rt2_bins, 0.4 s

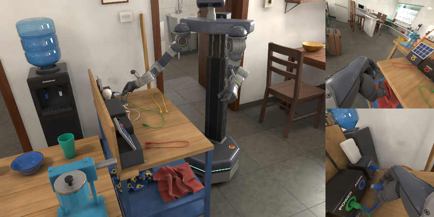R 528 -442 71, 63 -39 -68, -54 -84 -1, 3, tips 15 35 124, 16 60 126, 7 45 63, -10 43 56, -22 42 51. L 450 270 151, 58 -58 -57, -71 -70 0, 12, tips 17 -28 107, 18 -67 107, 6 -43 74, -10 -40 66, -22 -40 59. Base. Camera 1712 815 815, -70 -54 -46, -58 81 -6

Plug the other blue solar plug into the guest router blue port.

0 138 118 118 127 127 118 254 128 125 129 127 132 130 128 128 128 128 128 128 128 128 128 128 128 128 128 128 128 221 128 128 128 128 128 128 128 128 128 128 128 128 128 128 128 128 128 128
